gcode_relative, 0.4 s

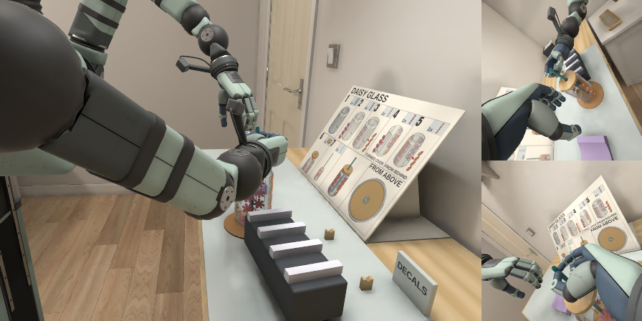R 473 -94 201, -17 99 3, 98 17 -12, 0, tips 15 30 90, 16 44 92, 5 38 53, -8 36 47. L 440 11 196, 0 0 -100, -50 87 0, 50, tips 13 -8 104, 18 -71 105, 3 -71 106, -11 -71 102. Base. Camera 342 -687 356, 16 93 -32, 99 -16 3

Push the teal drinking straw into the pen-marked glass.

T1 G91 G1 X0.9 Y1.2 Z-1.8 A-0.9 B1.4 C0.0 S0.0
T2 G91 G1 X0.0 Y0.0 Z0.0 A0.0 B0.0 C0.0 S50.2
